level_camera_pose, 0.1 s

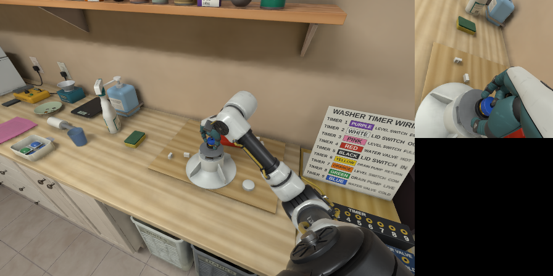R 11 457 512, -1 100 1, -66 -1 75, 22, tips 15 21 124, 15 73 125, 7 44 74, -10 40 66, -21 39 59. Base. Head -35 40. Camera 1537, 0 65 76, 100 0 0
R503614378499600501434499575022t500500500i500500500m500500500r500500500l500500500 B500500500 E500500

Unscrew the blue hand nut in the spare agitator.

R501614385499600501434499575021i500498500m500500499r500500499
